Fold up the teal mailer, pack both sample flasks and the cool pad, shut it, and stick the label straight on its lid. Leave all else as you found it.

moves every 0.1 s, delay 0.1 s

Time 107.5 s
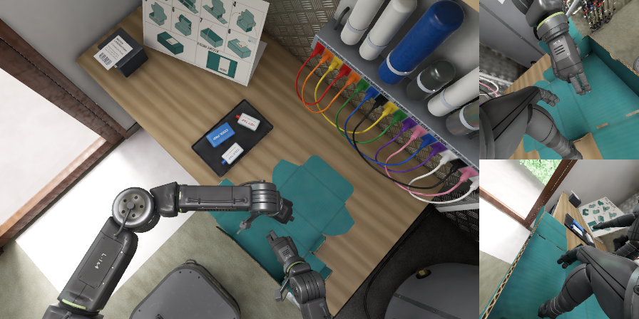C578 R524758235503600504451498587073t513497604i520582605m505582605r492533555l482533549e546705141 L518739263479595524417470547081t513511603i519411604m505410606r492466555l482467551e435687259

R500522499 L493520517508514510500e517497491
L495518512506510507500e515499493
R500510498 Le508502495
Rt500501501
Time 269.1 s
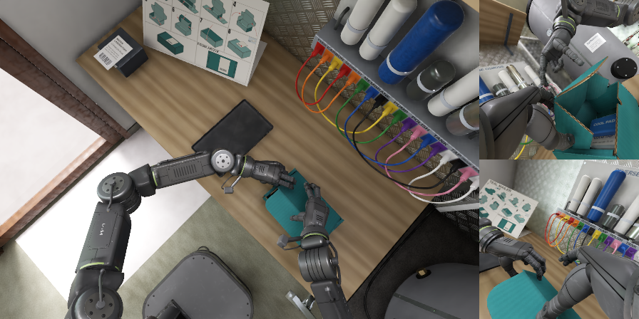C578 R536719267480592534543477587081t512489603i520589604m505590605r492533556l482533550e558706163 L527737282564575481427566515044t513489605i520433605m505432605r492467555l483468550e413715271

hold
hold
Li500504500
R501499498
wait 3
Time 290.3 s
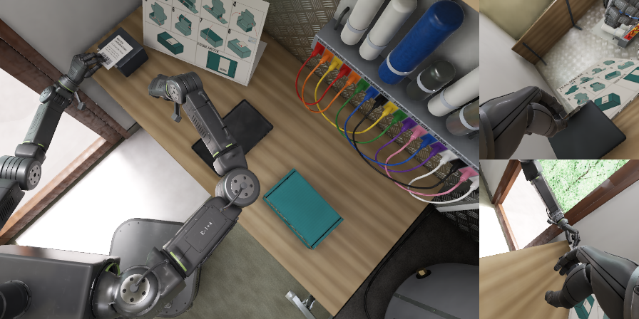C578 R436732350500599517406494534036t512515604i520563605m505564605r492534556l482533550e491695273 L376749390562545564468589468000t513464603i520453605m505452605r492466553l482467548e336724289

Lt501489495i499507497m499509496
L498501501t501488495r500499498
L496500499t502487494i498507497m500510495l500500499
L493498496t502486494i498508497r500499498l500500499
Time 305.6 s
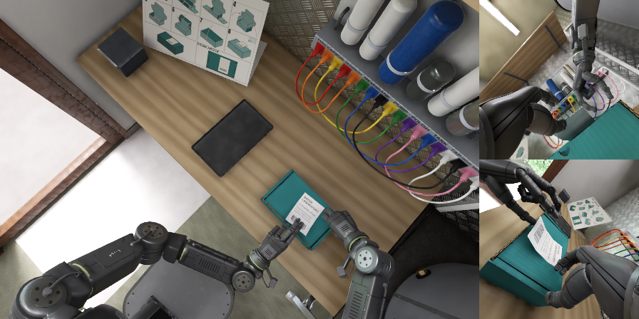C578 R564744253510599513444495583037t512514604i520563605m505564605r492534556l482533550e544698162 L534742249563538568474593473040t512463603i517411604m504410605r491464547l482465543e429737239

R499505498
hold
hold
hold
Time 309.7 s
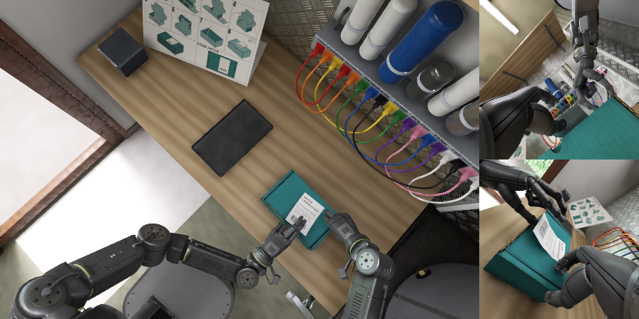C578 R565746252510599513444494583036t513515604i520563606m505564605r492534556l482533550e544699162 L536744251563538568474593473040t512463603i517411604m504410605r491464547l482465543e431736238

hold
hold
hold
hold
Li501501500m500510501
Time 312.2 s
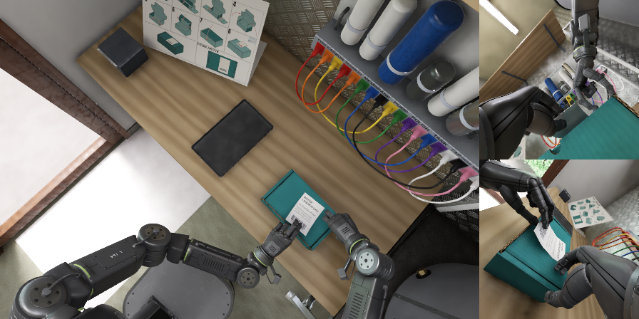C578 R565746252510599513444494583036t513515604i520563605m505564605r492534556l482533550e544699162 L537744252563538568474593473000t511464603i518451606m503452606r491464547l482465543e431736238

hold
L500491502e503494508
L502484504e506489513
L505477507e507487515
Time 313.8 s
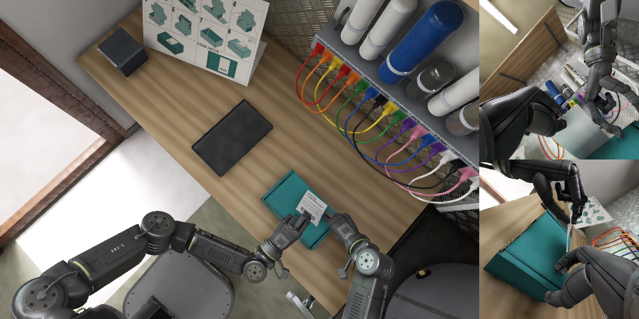C578 R565746252510599513444494583036t513515604i520564605m505564605r492534556l482533550e544699162 L541731257563538568474593473000t512464603i518452606m503452606r491464547l482465543e436727246

L498499500500504500500
L496500500500508500500i500501499
L495503499500510499500
L494507497500510499500
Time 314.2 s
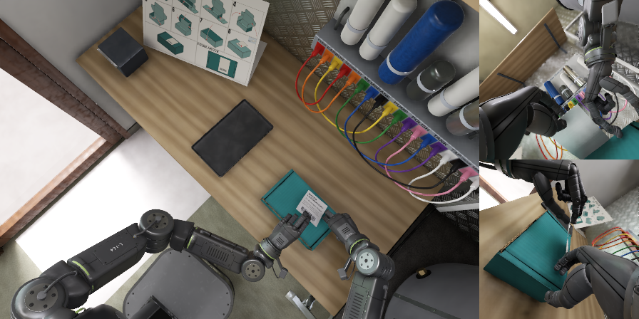C578 R565746252510599513444494583037t513515604i520564606m505564605r492534556l482533550e544699162 L541731257566538565473593474000t512464603i518452605m503452606r491464547l482465543e435727248

L493512496500507500500
L493516495
L493519495500502500500
L493520495
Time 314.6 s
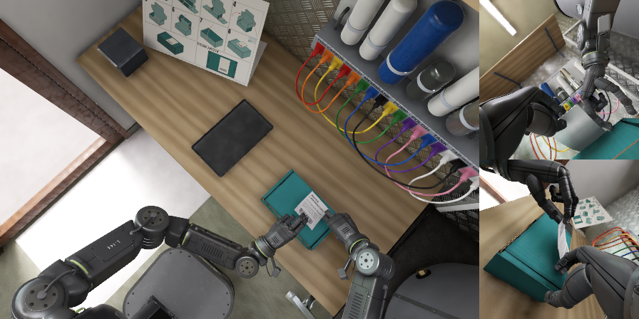C578 R565746252510599513444494583036t513515604i520563606m505564605r492534556l482533550e544699162 L539735255571537560471593476000t512464603i518452605m503452606r491464547l482465543e431728250

L494520496
L495517496
L497512498
hold
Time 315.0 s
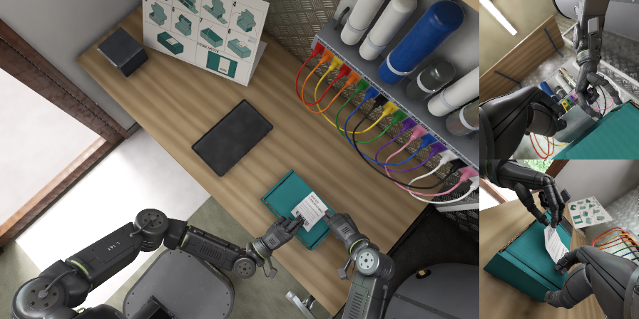C578 R565746252510599513444494583036t513515604i520563606m505564605r492534556l482533550e544699162 L538741254571537560472593476000t512464603i518452605m503452606r491464547l482465543e430730248

hold
Ri501504500
hold
hold
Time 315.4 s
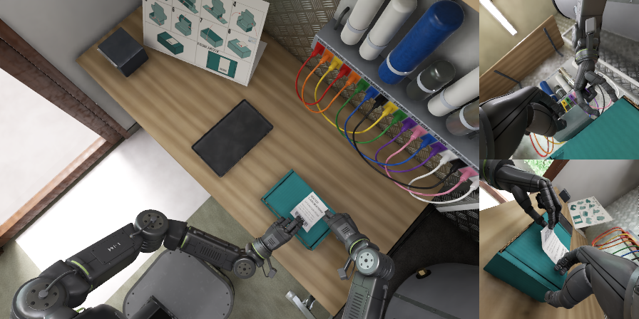C578 R565746252510599513444494583036t513515604i520564605m505564605r492534556l482533550e544699162 L538742254571537560472593476000t511464603i518452605m503452606r491464547l482465543e430731248

R497492504 L499499500500499500500
R495483509 L499499499500498500500
R491480519 L499499499500497500500i499500501
R488483526i500498500 L498499499500497500500i499501501
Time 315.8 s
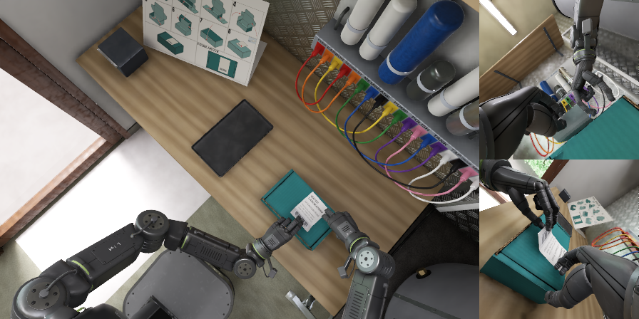C578 R564744253510599513444495583038t513515604i521567606m505564605r492534556l482533550e544699163 L538742254570537561472593476000t511464603i518452605m503452606r491464547l482465543e430731247

R489490522i499497500 L498499499500497500500i500501500e502504492
Ri499497500 L498499500500497500500i500500499e501505491
Li501499500
Li501499500
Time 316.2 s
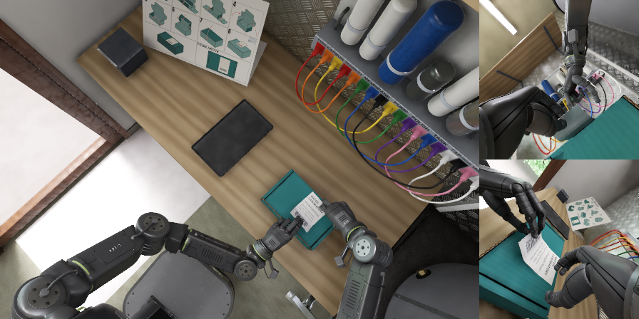C578 R562741260510599513444495583037t513515604i520564606m505564605r492534556l482533550e542697169 L538742254568538563472593475000t512464603i517452605m503452606r491464547l482465543e431732245

hold
hold
L500496499i499501500
L501493499500499500500
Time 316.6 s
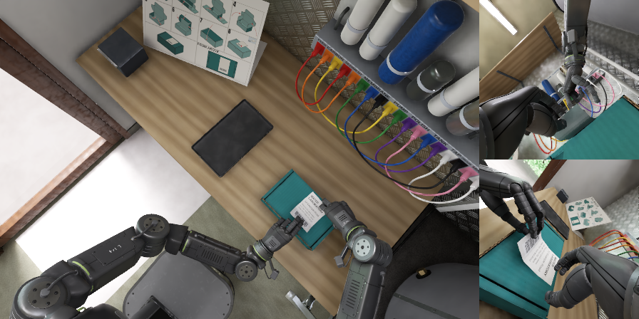C578 R562741260510599513444495583037t513515604i520564606m505564605r492534556l482533550e542697169 L538742254568538563472593474000t512464603i518452606m503452606r491464547l482465543e430733244

L501492498
L502494497
L501496497500499500500
L501498497
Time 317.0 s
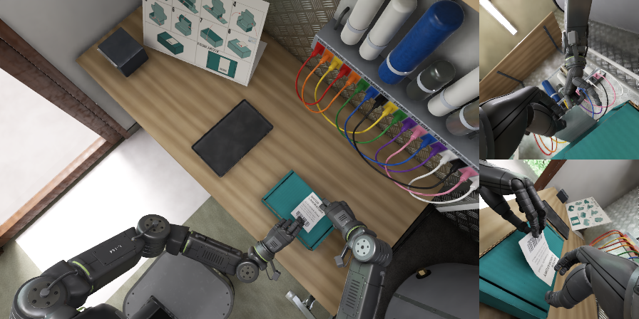C578 R562741260510599513444495583037t513515604i520564606m505564605r492534556l482533550e542697169 L538740253567538564473593474000t511464603i517452606m503452606r491464547l482465543e431732244

hold
hold
hold
hold
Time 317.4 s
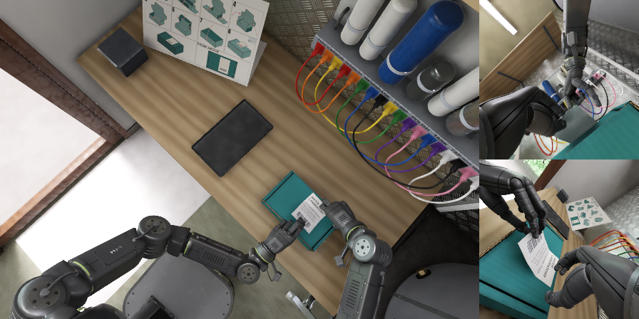C578 R562741260510599513444495583037t513515604i520564606m505564605r492534556l482533550e542697169 L539740253567538564473593474000t511464603i517452606m503452606r491464547l482465543e432732243

hold
hold
L499499499
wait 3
R504502485
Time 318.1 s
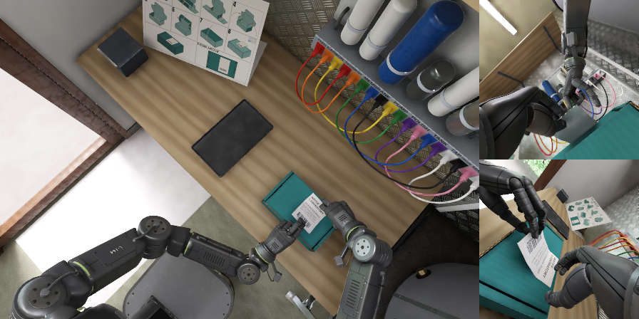C578 R562741260510599513444495583037t513515604i520564606m505564605r492534556l482533550e542697169 L539740253567538564473593474000t511464603i517452606m503452606r491464547l482465543e432732243

R508505471500499500500
R510509467500498500500
R507512474
R503513485
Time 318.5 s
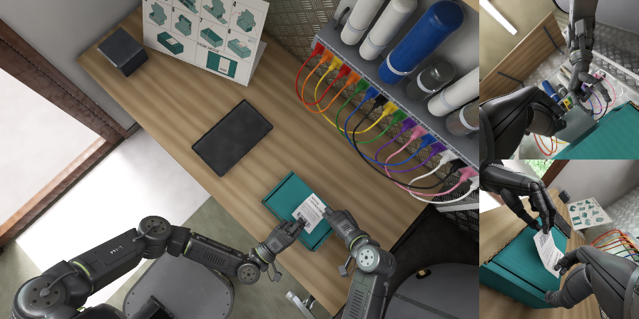C578 R564743253510599513444495582037t513515604i520564606m505564605r492534556l482533550e544698163 L539740253567538564473593474000t511464603i517452606m503452606r491464547l482465543e432732243

R501513493 L498499500
R500509497
hold
hold
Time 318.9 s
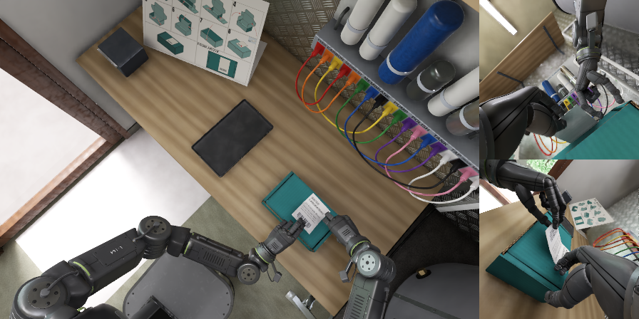C578 R565746250510599513443495582037t513515604i520564605m505564605r492534556l482533550e544700161 L539740253567538564473593474000t512464603i517452606m503452606r491464547l482465543e432732243

L499499500
hold
hold
L502494502
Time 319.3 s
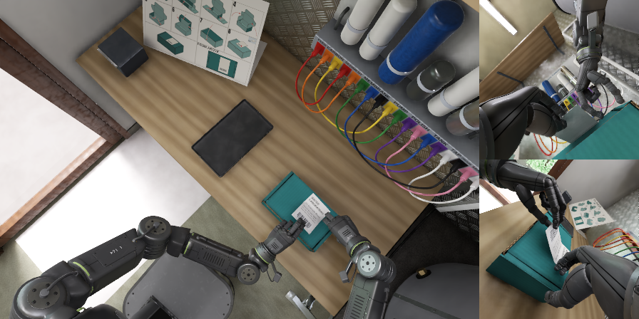C578 R565746250509599513443494582037t513515604i520564605m505564605r492534556l482533550e544700161 L539740253567538564473593474000t512464603i517452606m503452606r491464547l482465543e432732243

Ri501499500 L504489505e507493505
L507485507e509488509
L507484508e510486510
Ri500498500 L507484507e509488508
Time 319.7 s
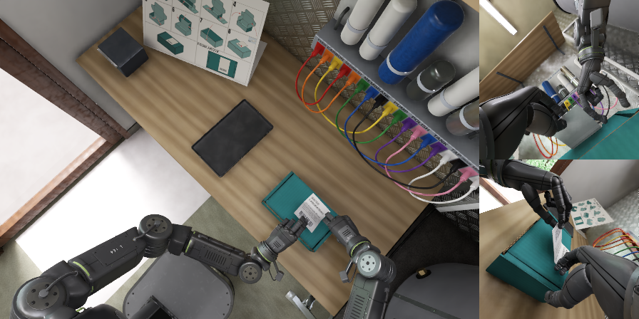C578 R565746250509599513443494582037t513515604i520564605m505564605r492534556l482533550e544700161 L540737254567538564473593474000t512464603i517452606m503452606r491464547l482465543e433731244

Ri500498500 L505485505e507491506
R498502499 L502486503
L500489501
L499491501
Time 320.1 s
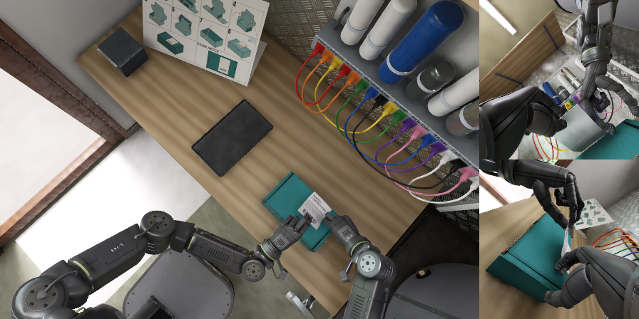C578 R565746250509599514443494582037t513515604i520564605m505564605r492534556l482533550e544700161 L542733255567538564473593474000t512464604i517452606m503452606r491464547l482465543e435728247

L499492501
Ri501498500
hold
hold
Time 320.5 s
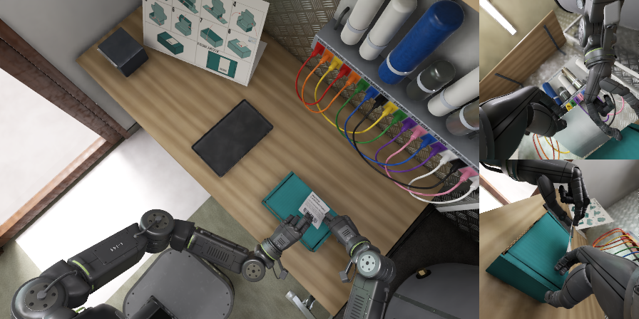C578 R565746250509599514443494582037t513515604i520564605m505564605r492534556l482533550e544700161 L542731256567538564473593474000t511464604i517452606m503452606r491464547l482465543e435727248

hold
R502489510 L498500497500498499500
R504479518 L496501495500497499500
R504476519 L494504494500496500500
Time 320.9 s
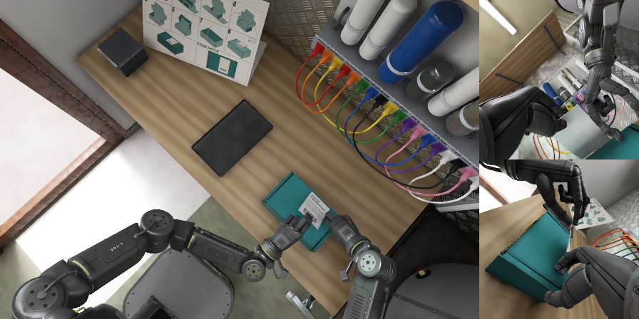C578 R565745251509599513443494582036t513515604i520563605m505564605r492534556l482533550e544700161 L542731255566538565473593474000t511464604i517452606m503452606r491464547l482465543e435727247

Ri500501500 L492507494
Ri499501500 L492510494500498500500
R499496501 L493511494
L494511495
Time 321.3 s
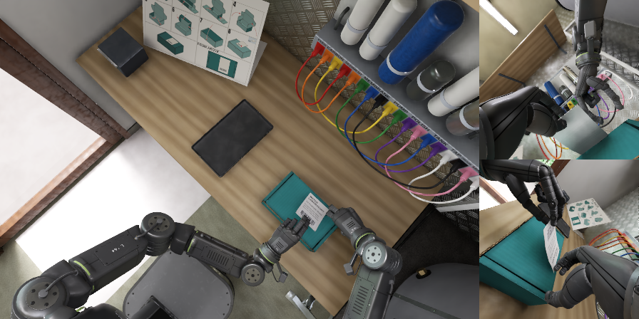C578 R566740255510599513443495582036t513515604i520563605m505564605r492534556l482533550e543697167 L540733254564538567474593473000t511464604i517452606m503452606r491464547l482465543e435729245

L495510496
hold
hold
hold
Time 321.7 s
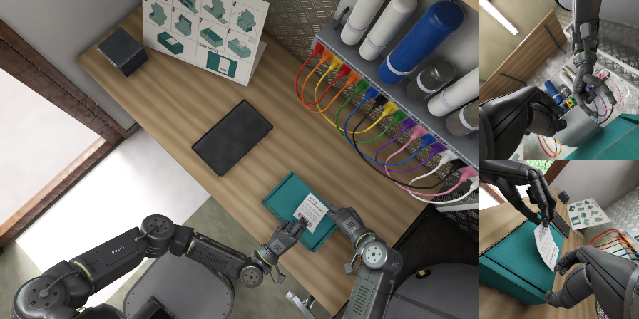C578 R567740255510599513443495582036t513515604i520563605m505564605r492534556l482533550e543697167 L539736253564537567474593473000t512464604i517452606m503452606r491464547l482465543e434730244

hold
L499500500
hold
hold
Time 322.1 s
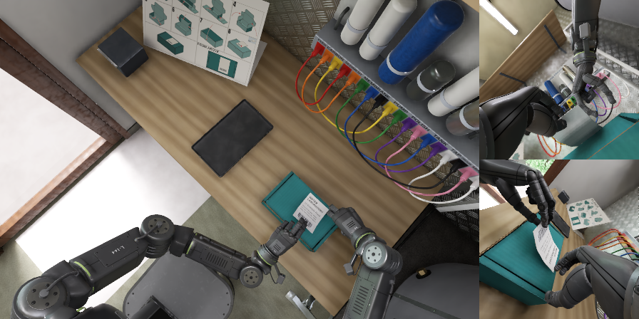C578 R567740255510599513443495582036t513515604i520563605m505564605r492534556l482533550e543697167 L539736253564538567474593473000t512464604i517452606m503452606r491464547l482465543e434730244

hold
R485500512e497498509 L498501499
R471501524e494499516 L497504499
R460504533e491501522 L497506498
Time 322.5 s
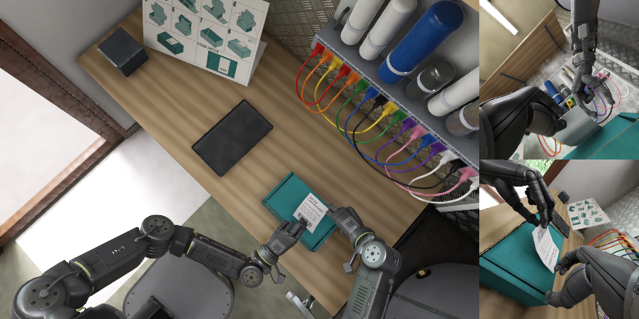C578 R565741257510599513443495582036t513515604i520563605m505564605r492534556l482533550e543697167 L539737252564538567474593473000t512464604i517452606m503452606r491464547l482465543e434730244

R459506534 L496507499500501500500
R469509525
R481511515 L498502499
R490513506
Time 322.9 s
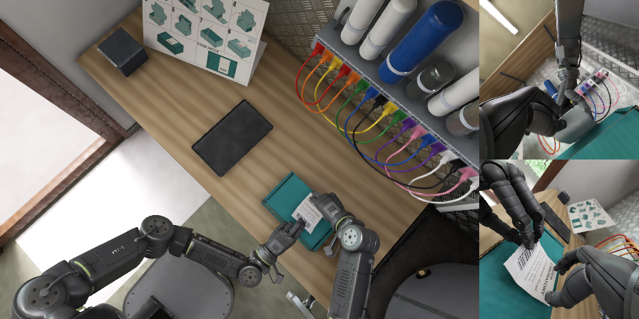C578 R554743266510599513443495582036t513515604i520563605m505564605r492534556l482533550e540697173 L539739252565538566474593473000t512464604i517452606m503452606r491464547l482465543e434731243

R496512502
hold
R498505500
hold
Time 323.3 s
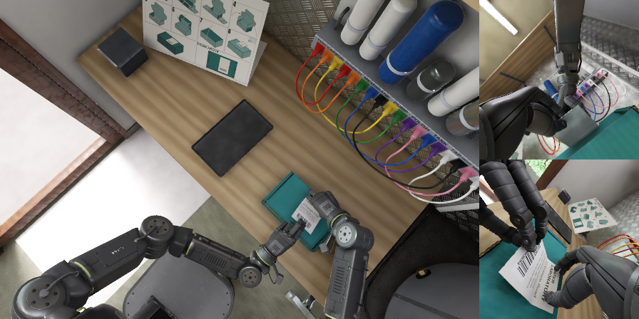C578 R553746267510599513443495582036t512515604i520563605m505564605r492534556l482533550e539699175 L539739252565538566474593473000t512464604i517452606m503452606r491464547l482465543e434731243

R499504499
hold
Rt501501500
hold
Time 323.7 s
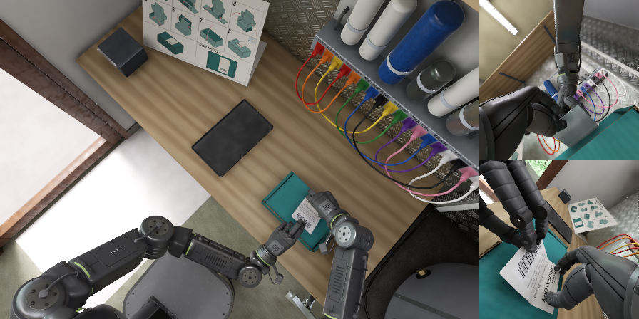C578 R553746267510599513443495582037t512514604i520563605m505564605r492534556l482533550e539699175 L539739252565538566474593473000t512464604i517452606m503452606r491464547l482465543e434731243

hold
Rt502501501
L499500501
hold
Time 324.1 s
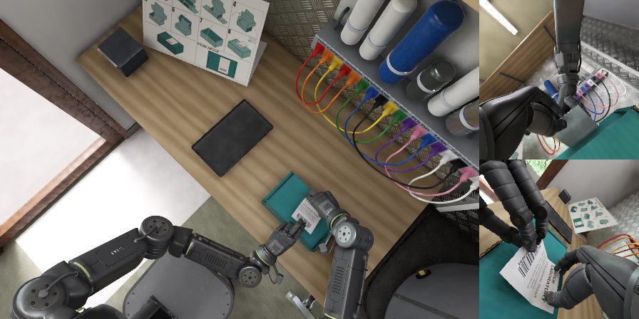C578 R553746267510599513443495582036t512515604i520563605m505564605r492534556l482533550e539699175 L539739252565538566474593473000t512464604i517452606m503452606r491464547l482465543e434731243

hold
Rt502501500
hold
hold
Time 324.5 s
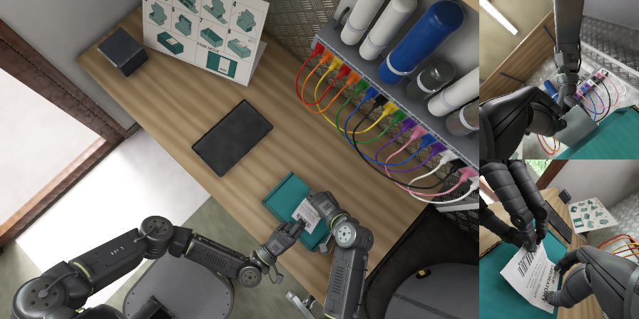C578 R553746267510599513443495582036t512515605i520563605m505564605r492534556l482533550e539699175 L539739252565538566474593473000t512464603i517452606m503452606r491464547l482465543e434731243

Li501499500
Li500495500m500495499l501500500
Li499495500
Rt503501500 Li499492501m501495500
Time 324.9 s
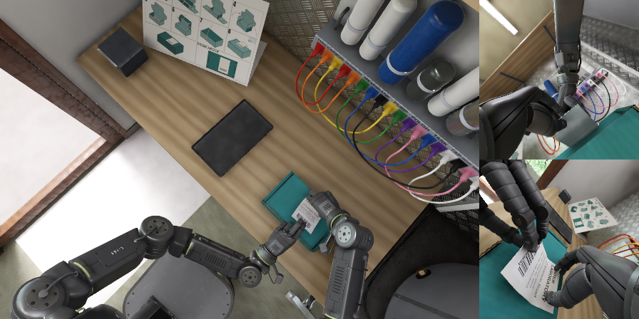C578 R553746267510599513443495582036t512515604i520563605m505564605r492534556l482533550e539699175 L539739252565538566474593473001t512463603i518450606m503449605r491464547l482465543e434731243

Li499491501m500493501
Lt500501500i500491501m500493501
Rt503501501 Li500491500m500493500
Li500491500m500493500
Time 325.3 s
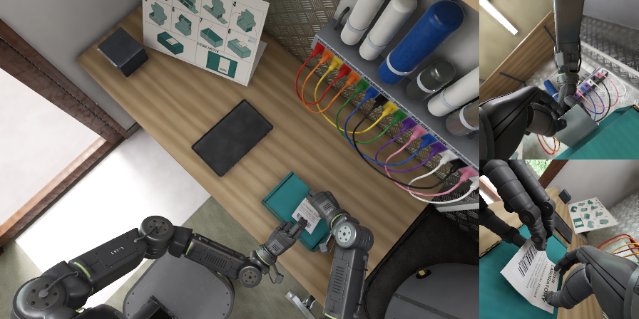C578 R553746267510599513443495582036t512515604i520563605m505564605r492534556l482533550e539699175 L539739252565538566474593473011t512464603i517439607m504441606r491464547l482465543e434731243

Li500491500m500493500
Li500491499m500492500
Li500493499m500492500
Lm500492500
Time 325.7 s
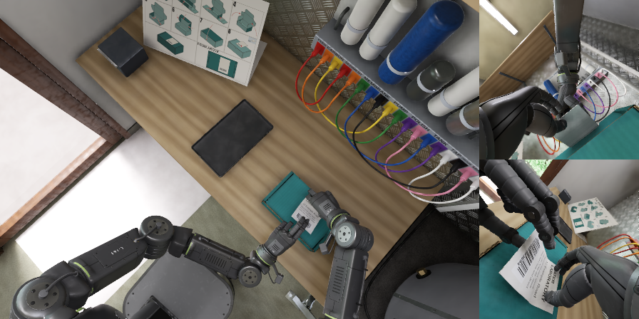C578 R553746267510599513443495582036t512515605i520563605m505564605r492534556l482533550e539699175 L539739252565538566474593473022t512464603i517428606m504432605r491464547l482465543e434731243

Li500498500m500493500
hold
hold
Rt503502499
L499501500
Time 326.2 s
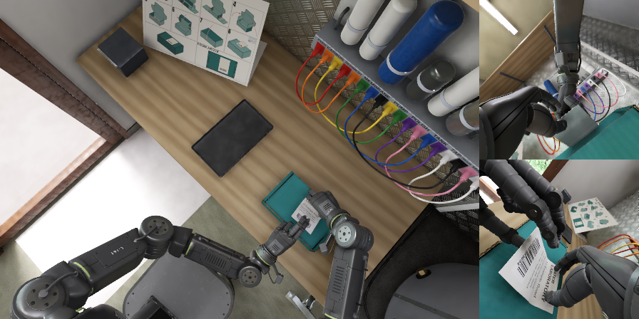C578 R553746267510599513443496582036t512515605i520563605m505564605r492534556l482533550e539699175 L539739252565538566474593473028t512465603i517425606m504424605r491464547l482465543e434731243

L499503500
L498505499
L496507497
Rt503502501 L495507496
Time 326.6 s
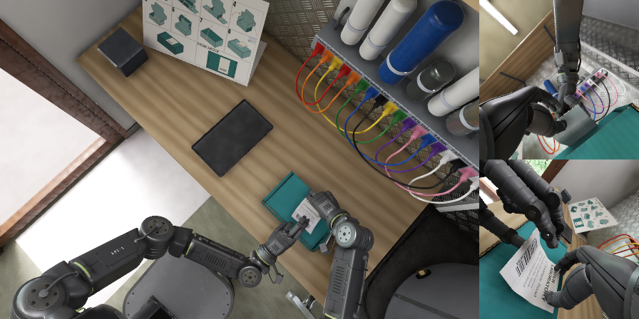C578 R553746267510599513443495582036t512515604i520563605m505564605r492534556l482533550e539699175 L539740252565538566474593473028t512464603i517425606m504424605r491464547l482465543e434731243

L493507495
L494506495
Lt500499500
hold
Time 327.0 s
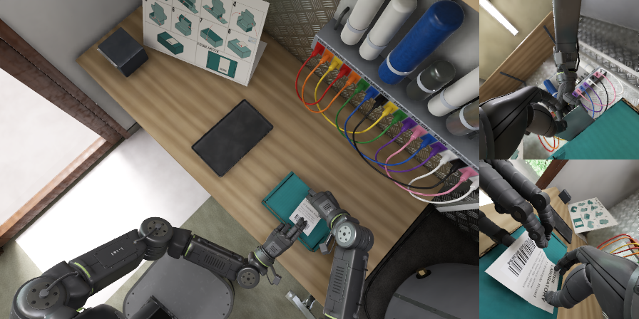C578 R553746267510599513443495582036t512515605i520563605m505564605r492534556l482533550e539699175 L537742251565538566474593473029t512465604i517425606m504424605r491464547l482465543e433732242

Rt503502500
hold
hold
R496504497
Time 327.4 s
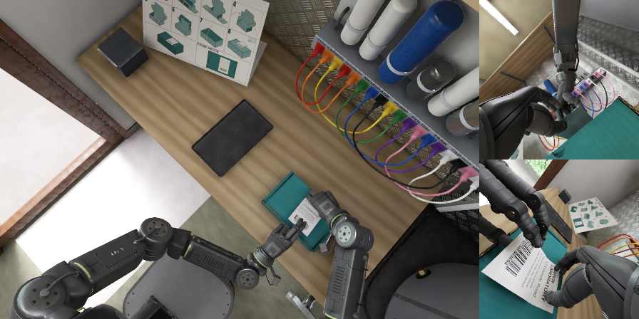C578 R553746267510599513443496582036t513515605i520563605m505564605r492534556l482533550e539699175 L537743250565538566474593473028t511465604i517425606m504424605r491464547l482465543e433733242

R493504494
R490504491
R488504489 L498500500
R487504488t507501500
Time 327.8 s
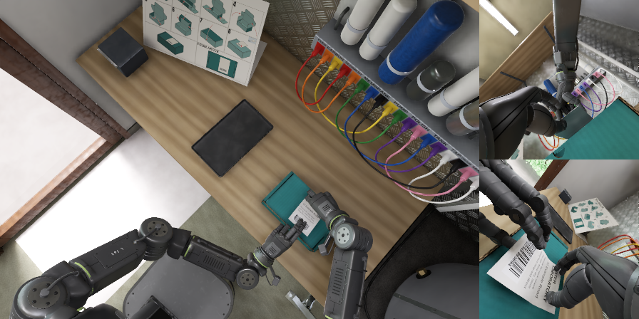C578 R552746266510599513443496582035t510516604i520563605m505564605r492534556l482533550e540699173 L537742250565538566474593473027t511464604i517425606m504424605r491464547l482465543e433733242

R487503488t507500501 L499501500
R488503488t507499501i500501500 L499501501
R489503489t507498501
Rt508497501 L499501500
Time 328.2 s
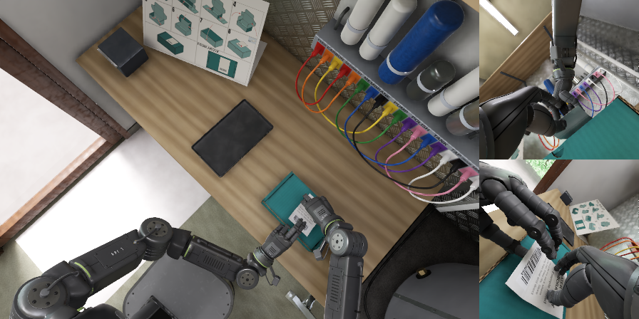C578 R549746263511599513443495582033t511518604i520563605m505564605r492534556l482533550e541700169 L537743250565538566474593473027t511464603i517425606m504424605r491464547l482465543e433733242

hold
Rt506496500 L498500498
hold
Rt505496500 L498499498
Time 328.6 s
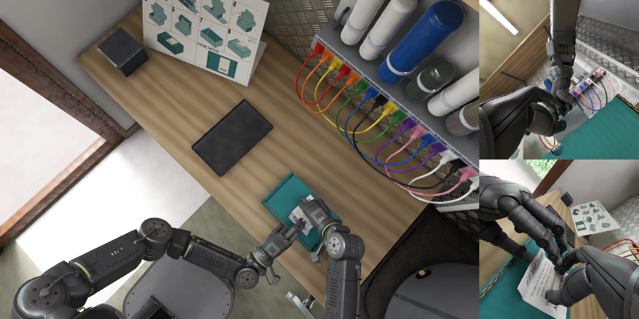C578 R547746262510599513443495582035t513517605i520564605m505564605r492534556l482533550e542701166 L537743250565538566474593473027t510464604i517425606m504424605r491464547l482465543e433733242

R498503498 L498499498e502498502
Rt505496501 L497499498
Rt505496501
L497499498
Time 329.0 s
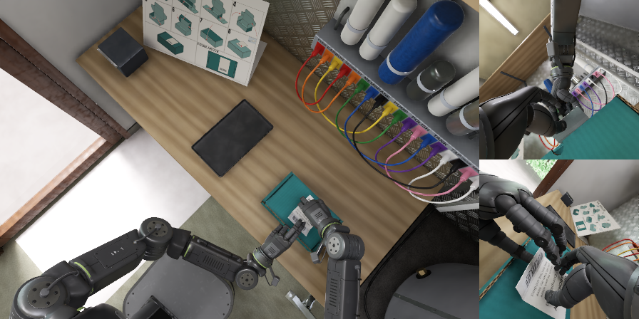C578 R547746262510599513443495582035t513516604i520564605m505564605r492534556l482533550e542701166 L536743250565538566474593473028t511465604i517425606m504424605r491464547l482465543e433733242

Rt505495501
Rt504495501 L498499498
L498500498
Li501499500
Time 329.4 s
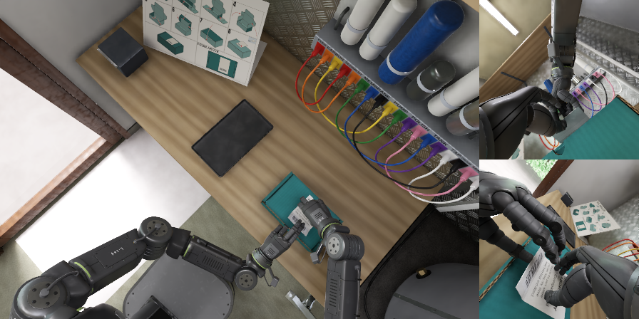C578 R547746262510599513443495582036t514515605i520564605m505564605r492534556l482533550e542701166 L536743249565538566474593473027t511464604i517425606m504424605r491464547l482465543e432733243

hold
Rt503496500 Li501499499
Rt502496500
hold
